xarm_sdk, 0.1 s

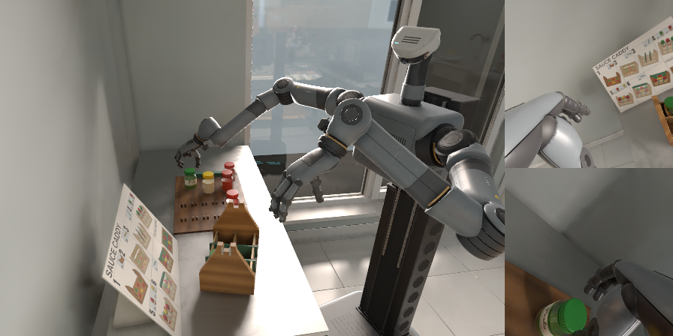R 602 -638 129, -10 -18 -98, 87 -50 1, 56, tips 17 11 123, 27 83 125, 6 83 124, -13 40 67. L 568 188 398, 0 0 -100, -100 0 0, 96, tips 17 13 122, 29 -106 123, 6 -107 125, -18 -107 121. Camera 947 724 811, -39 -80 -45, -90 43 2
right.set_servo_cartesian([602.2, -637.7, 128.8, 179.7, 12.0, 60.1])
right.set_gripper_position(492)
right.move_thumb(16.9, 10.6, 123.4)
right.move_index(26.8, 82.6, 124.5)
right.move_middle(5.6, 82.7, 124.2)
right.move_ring(-13.1, 40.0, 66.5)
left.set_servo_cartesian([567.9, 187.5, 398.1, 180.0, 0.0, -90.0])
left.set_gripper_position(850)
left.move_thumb(16.9, 12.6, 122.0)
left.move_index(29.1, -106.0, 123.5)
left.move_middle(5.6, -106.9, 124.6)
left.move_ring(-18.0, -107.0, 121.0)

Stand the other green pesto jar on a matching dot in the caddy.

right.set_servo_cartesian([603.5, -638.7, 115.1, 179.6, 12.0, 60.0])
right.set_gripper_position(494)
right.move_thumb(16.8, 10.9, 123.4)
right.move_index(27.3, 82.8, 124.5)
right.move_middle(5.6, 83.3, 124.2)
right.move_ring(-13.2, 40.0, 66.6)
left.set_servo_cartesian([568.3, 187.7, 397.9, 180.0, 0.0, -90.0])
